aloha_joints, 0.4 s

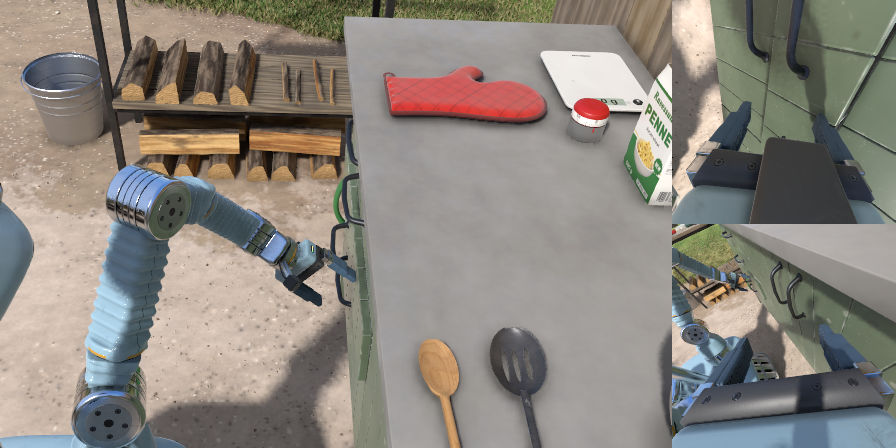R joints -9 -12 -30 92 37 90 95, 383 -301 370, 34 81 -47, 90 -42 -7, 94. L joints 10 9 -46 118 -103 -35 148, 442 533 55, 74 0 -67, 67 0 74, 89. Torso joints 166. Camera 347 -483 1138, 7 74 -66, 100 -4 6
[0.177, 0.160, -0.809, 2.064, -1.791, -0.610, 2.581, 0.95, -0.155, -0.215, -0.532, 1.614, 0.646, 1.578, 1.653, 1.00, 0.166]

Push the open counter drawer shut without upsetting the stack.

[0.170, 0.202, -0.792, 2.022, -1.770, -0.607, 2.603, 0.95, -0.155, -0.215, -0.532, 1.614, 0.646, 1.579, 1.653, 1.00, 0.166]
